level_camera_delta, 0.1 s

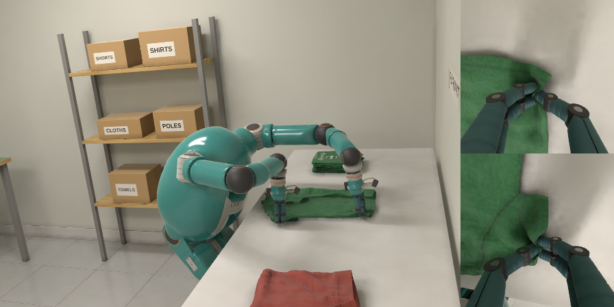R 107 794 1794, -4 100 2, 2 2 -100, 0, tips 0 -6 141, 12 8 144, -12 8 144. L 420 792 1774, 12 99 3, -29 6 -96, 0, tips 0 5 142, 12 -8 145, -12 -7 145. Base. Camera 809, -3 27 96, 99 11 0

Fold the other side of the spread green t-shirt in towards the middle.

R500497500500501500500t500517491i500485493m500484492 Lt500481489i500517492m500517492 B500500500
